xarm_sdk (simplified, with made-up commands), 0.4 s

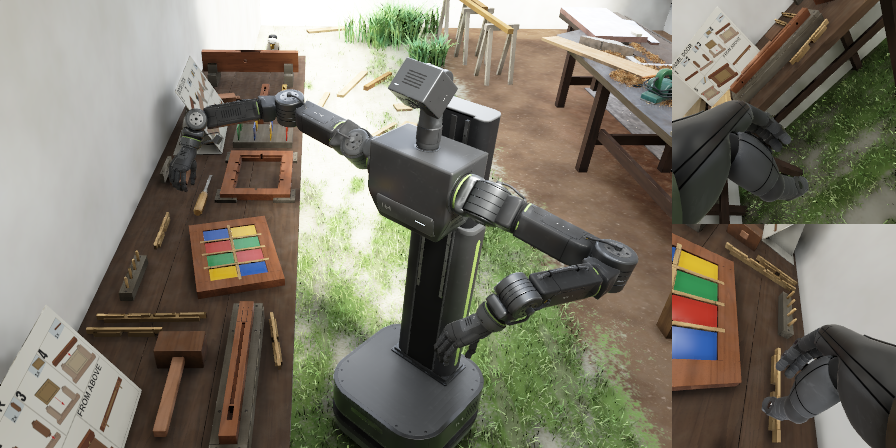R 390 -638 153, 0 0 -100, 93 36 0, 31, tips 12 18 105, 18 61 105, 3 61 105, -10 62 102, -23 64 92. L 397 363 154, 0 0 -100, -70 72 0, 39, tips 13 -14 105, 18 -65 105, 3 -65 105, -10 -66 102, -23 -68 92. Base. Camera 1229 781 1076, -61 -57 -55, -69 72 2
right.set_servo_cartesian([389.8, -637.9, 153.2, 179.9, -0.2, 110.9])
right.set_gripper_position(327)
right.move_thumb(12.2, 17.7, 104.7)
right.move_index(17.7, 61.3, 105.2)
right.move_middle(3.4, 61.4, 104.9)
right.move_ring(-10.4, 62.0, 102.3)
right.move_little(-23.1, 63.6, 91.8)
left.set_servo_cartesian([397.1, 362.9, 154.5, 179.9, 0.0, -135.7])
left.set_gripper_position(413)
left.move_thumb(12.7, -13.7, 104.6)
left.move_index(17.6, -65.4, 105.3)
left.move_middle(3.4, -65.5, 105.3)
left.move_ring(-10.4, -66.0, 102.2)
left.move_little(-22.9, -67.8, 91.8)
base.move(0.0, 0.0, 0.0)

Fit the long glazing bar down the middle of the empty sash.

right.set_servo_cartesian([390.7, -637.8, 152.7, 180.0, -0.2, 110.9])
right.set_gripper_position(330)
right.move_thumb(12.4, 17.4, 104.7)
right.move_index(17.7, 61.4, 105.3)
right.move_middle(3.4, 61.6, 105.0)
right.move_ring(-10.5, 61.9, 102.3)
right.move_little(-22.7, 63.9, 91.7)
left.set_servo_cartesian([398.1, 362.9, 153.9, 179.9, 0.0, -135.7])
left.move_thumb(12.8, -13.4, 104.7)
left.move_index(17.6, -65.8, 105.6)
left.move_middle(3.4, -65.7, 105.3)
left.move_ring(-10.4, -65.8, 102.2)
left.move_little(-22.6, -67.5, 91.9)
base.move(50.4, 24.2, 12.7)
